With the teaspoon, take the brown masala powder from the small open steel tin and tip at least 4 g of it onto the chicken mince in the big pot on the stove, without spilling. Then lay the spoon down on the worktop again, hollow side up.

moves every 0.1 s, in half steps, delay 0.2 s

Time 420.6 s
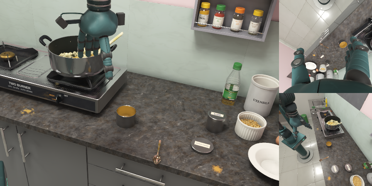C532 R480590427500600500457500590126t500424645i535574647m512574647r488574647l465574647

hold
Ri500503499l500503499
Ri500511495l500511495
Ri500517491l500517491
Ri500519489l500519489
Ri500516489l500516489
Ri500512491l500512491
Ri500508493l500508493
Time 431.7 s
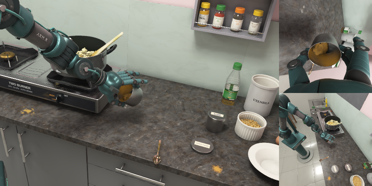C532 R501654489566567535559425532077t500448644i535581644m512544644r488543644l465581644

R510548499481500538500
R512552498480500536500
R510552499480500536500
R510542499480500536500
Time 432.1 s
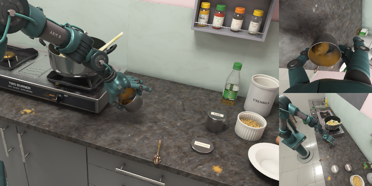C532 R503662488547584526574446540077t500448644i535581644m512544644r488543644l465581644

R508536499481500538500
R508526499481500538500
R509524501481500538500
R509524501481500538500
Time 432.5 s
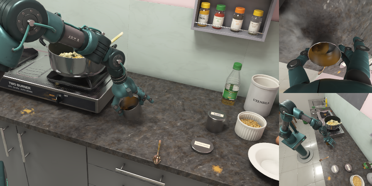C532 R504670488523597512585474546077t500448644i535581644m512544644r488543644l465581644

R509526501480500536500
R506530500486500528500
R504532499491500518500
R500534500496500508500
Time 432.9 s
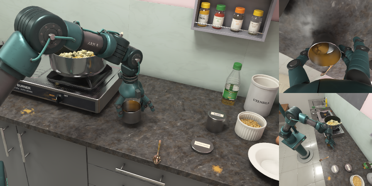C532 R505674488504600502588496548077t500448644i535581644m512544644r488543644l465581644

R500534500t500507500i500499500m500493500r500494500l500499500
R500522500t500502500m500498500r500498500
Rt500499500i500501500m500500501r500500501l500501500
R500500500500500500500i500501500m500501501r500501501l500501500
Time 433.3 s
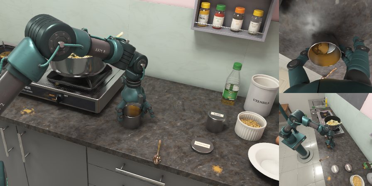C532 R505680488500600500588500548078t500448644i535580644m512544645r488544645l465580644

Rt500499500m500501502r500501502
Rm500501501
Rt500496500m500502501r500502501
Rt500494500i500507496m500507500r500507500l500507496
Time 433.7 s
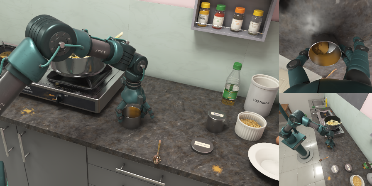C532 R505680488500600500588500548081t500447644i535581644m512546646r488546646l465581644

Rt500493500i500512493m500510500r500511500l500512493
Ri500516489l500516489
Rt500497500i500513490l500513490
Ri500508494l500508494
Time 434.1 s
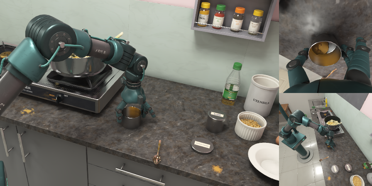C532 R505680488500600500588500548095t500441644i535592638m512555647r488555647l465592638

Ri500506495l500506495
hold
Ri500502498l500502498
hold
Ri500501499l500501499
hold
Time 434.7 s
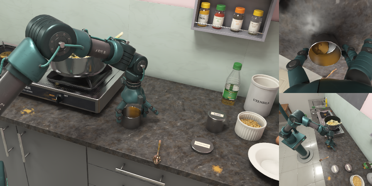C532 R505680488500600500588500548098t500441644i535602629m512556646r488557647l465602629

R500488500
R500464500
R500444500t500504500m500496500r500497500
R500436500t500507500m500493500r500493500
R503444497500492500500t500511500m500490500r500490500
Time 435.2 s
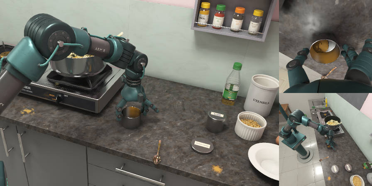C532 R505675488500600500588500548097t500441644i535602629m512556646r488556647l465602629

R509458491500480500500t500510500m500489497r500489498
R514474485500468500500t500508500m500488493r500489494
R517482482500462500500t500506498m500489489r500489489
R517488482498460501500t500507496m500490488r500490487
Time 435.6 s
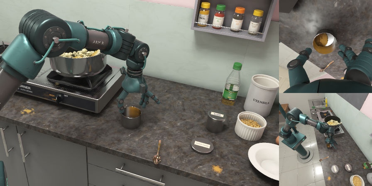C532 R507666487500600500582499557074t500450644i535602629m512542643r488543644l465602629

R519490481498458501500t500508493m500490491r500490490
R519492481500456500500t500509490m500490495r500490495
R518492479500456500500t500509487m500490498r500490498
R518492479500456500500t500510490m500494500r500494500
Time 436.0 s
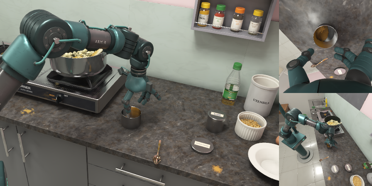C532 R510664483500600500564500577051t500460639i535602629m512528631r488529631l465602629

R516494480500458500500t500508494m500495500r500495500
R516496478500458500500t500507498m500498500
R516496478500458500500t500506500
R518496477500458500500t500506501
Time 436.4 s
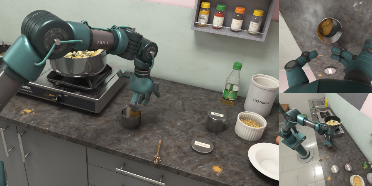C532 R513663479500600500540500592033t500470627i535602629m512522631r488522631l465602629

R516498480500458500500t500504500i500499501m500499499r500499499l500499501
R516498480500456500500t500505499i500496504m500497499r500497499l500496504
R516500478500456500500t500502500i500501500m500499500r500499500l500501500
R516500478500456500500t500501500i500500499m500499500r500499500l500500499
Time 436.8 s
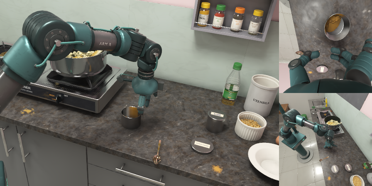C532 R516662475500600500513500599027t500475628i535602630m512521630r488521630l465602630

R516502478500458500500i500502498m500501500r500501500l500502498
R516504478500458500500m500501500
R516504478500458500500i500503498l500503498
R516504478500458500500i500504497l500504497
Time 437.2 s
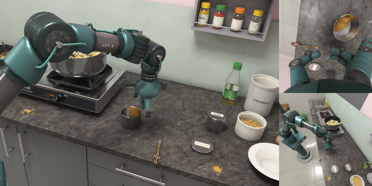C532 R519663471500600500484500599026t500476628i535600631m512520630r488520630l465600631

R514504479500458500500i500502498l500502498
R516506478500456500500
R514506479500456500500
R516508478499458498500i500502498l500502498
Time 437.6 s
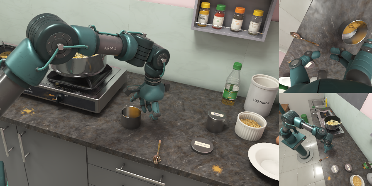C532 R522664467500600500458499591026t500476628i535601630m512521630r488521630l465601630

R514506479499458498500
R515508476500458500500
R515508476500456500500
R515510476500456500500
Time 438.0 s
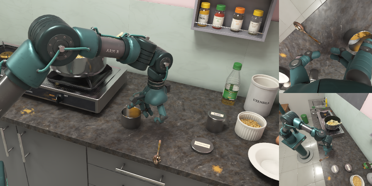C532 R525665463500600500434500575026t500476628i535601631m512521630r488521630l465601631

R514510479500458500500
R514512479500458500500
R513512477500458500500
R513514477500456500500
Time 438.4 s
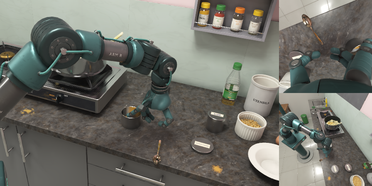C532 R528667458500600500416500554026t500476628i535601631m512521630r488521630l465601631

R515514474500458500500
R512514479499460498500
R510510480499466498500
R508508487500474500500
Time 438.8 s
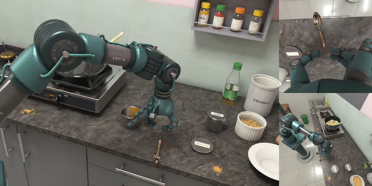C532 R530669454500600500404500529026t500476628i535601631m512521630r488521630l465601631

hold
R501502497
hold
hold
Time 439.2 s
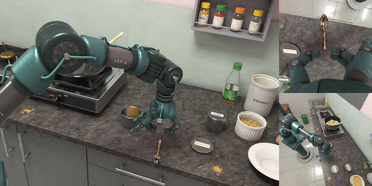C532 R531670452500600500402500518026t500476628i535601631m512521630r488521630l465601631

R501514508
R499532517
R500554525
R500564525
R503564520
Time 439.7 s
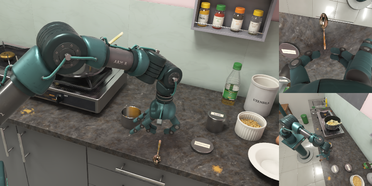C532 R531674454500600500402500518026t500476628i535601631m512521630r488521630l465601631

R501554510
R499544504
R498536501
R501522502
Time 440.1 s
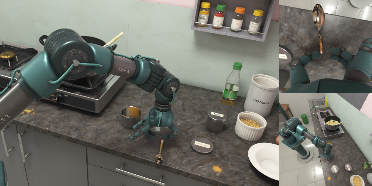C532 R532685457500600500402500518026t500476628i535601631m512521630r488521630l465601631

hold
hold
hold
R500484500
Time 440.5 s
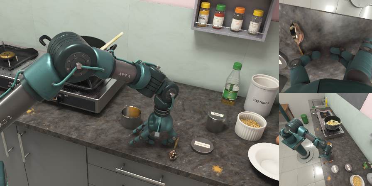C532 R532689457500600500402500518026t500476628i535601631m512521630r488521630l465601631

R500470500
R507468502
R518482504498502501500
R540494512498508501500
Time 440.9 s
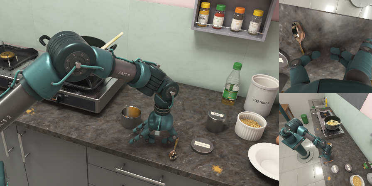C532 R532685457500600501402500518026t500476628i535601631m512521630r488521630l465601631

R561498520500512500500
R573500524500512500500
R571502523500512500500
R552506516
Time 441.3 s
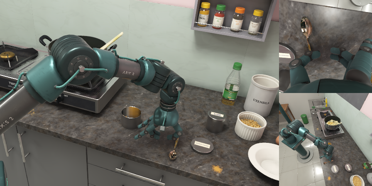C532 R540684460500600500403500523026t500476628i535601631m512521630r488521630l465601631

R532514508499506498500
R513524502
R504530501
R500522500
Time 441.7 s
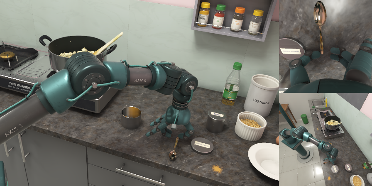C532 R549685463500600499404500528026t500476628i535601631m512521630r488521630l465601631

hold
hold
hold
hold
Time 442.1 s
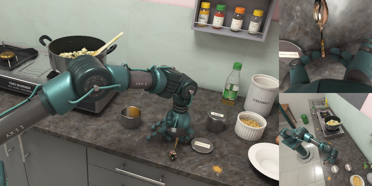C532 R549689463500600499404500528026t500476628i535601631m512521630r488521630l465601631

R500504500
R500510500
R500512500
R500512500
R500510500
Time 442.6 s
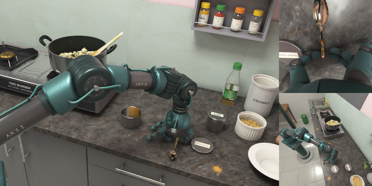C532 R549690463500600499404500528026t500476628i535601631m512521630r488521630l465601631

R500512500l500502498
R500500500i500502498
Rt500500501m500500501l500502498
Rr500501501
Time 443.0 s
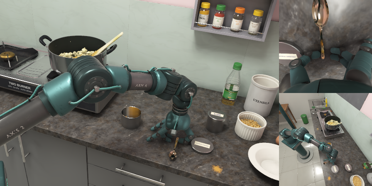C532 R549691463500600500404500528026t500476628i535601631m512521630r488521630l465601631

Ri500503497r500500501
hold
Rl500503497
Rt500501500
R500504500
R500506500t500503500i500502498m500497500r500497500l500502498
Rt500505500m500495500r500495500
hold
Rt500504500m500495500r500495500
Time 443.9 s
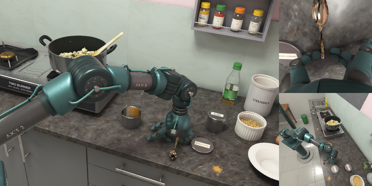C532 R549691463500600500404500528022t500478628i535601631m512519630r488519630l465601631

Rt500503500m500495500r500495500
Rt500503500m500495500r500495500
Rt500503500m500495500r500495500
Rt500504500m500495500r500495500
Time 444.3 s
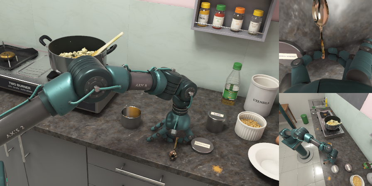C532 R549691463500600500404500528014t500481628i535601631m512513630r488513630l465601631

Rt500504500m500495500r500495500
Rt500504500m500495500r500495500
Rt500505500m500495500r500495500
Rt500505500
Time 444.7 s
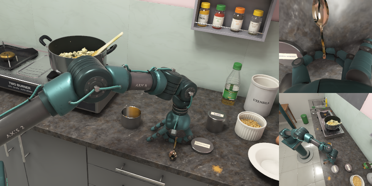C532 R549691463500600500404500528005t500485628i535601631m512507630r488507630l465601631

Rt500501499i500501499m500500499r500499499l500501499
Rt500502498i500499501m500499498r500498498l500498501
Ri500496504l500495504
Ri500494505l500494505
R500504500500500500500t500503499i500493506m500498500r500497499l500494505
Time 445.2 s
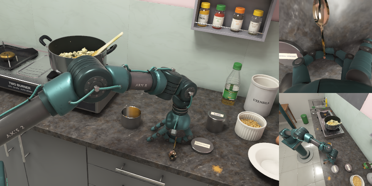C532 R549691463500600500404500528003t500485628i535600631m512506630r488507630l465600632

hold
Ri500493505l500494505
hold
R502500499
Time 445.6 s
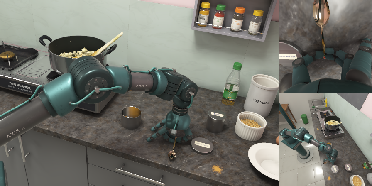C532 R549691463499600500404499527003t500485628i535597634m512506630r488507631l465597634

R504492499
R504478499t500504498i500493505m500498499r500496498l500494504
R502466499
R500448500i500494504l500497502
R500436500m500497499l500495503
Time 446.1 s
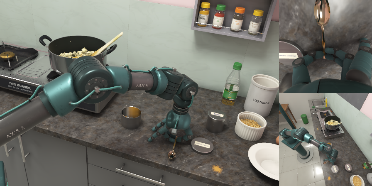C532 R549688463499600500404499528002t500486628i535592638m512506630r488506630l465592638

R501426502
R500426500
R500448500t500504498i500498501r500498500l500497502
R499474498
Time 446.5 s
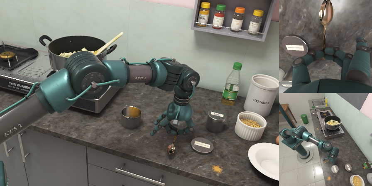C532 R549676463500600500404500528001t500486629i535587641m512505631r488505630l465587641

R500494500
Ri500498501
hold
R497498505499504498500
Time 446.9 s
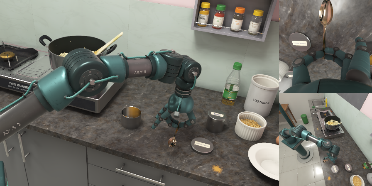C532 R549671463500600500404500528001t500486629i535585642m512505631r488505630l465585642

R494490519502512493500
R489480535503520489500
R484472547505530484500
R480470553504536482500
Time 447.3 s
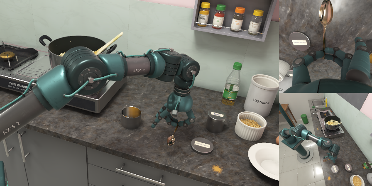C532 R548669466504600501406503534001t500486629i535584642m512505631r488505630l465585642

R479466551506538481500
R477468550506538481500
R475470546508538478500
R472470543509536478500
